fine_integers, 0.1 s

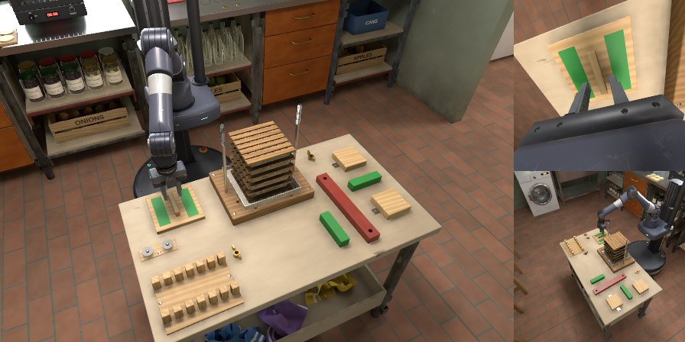R 599 -171 81, 0 0 -100, 0 100 0, 38. Base. Camera 1510 -292 1055, -64 31 -70, 42 91 1
59915,-17149,8114,-74,-31407,2,3766,0,0,0

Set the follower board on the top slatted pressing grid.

59898,-17129,7837,-75,-31405,0,3766,0,2,0
